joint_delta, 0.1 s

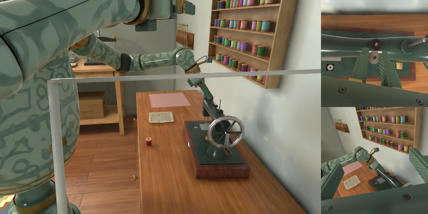R joints 90 24 -73 111 -115 25 11, 415 137 631, 18 98 -7, 98 -17 5, 110. L joints 10 60 3 92 -147 77 -12, 494 550 291, 58 7 -81, 15 -99 2, 19. Torso joints 442. Camera 568 -385 619, -29 88 -39, 95 31 -1

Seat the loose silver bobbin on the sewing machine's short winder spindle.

R500500500500501500500500 L525493482474500492487481
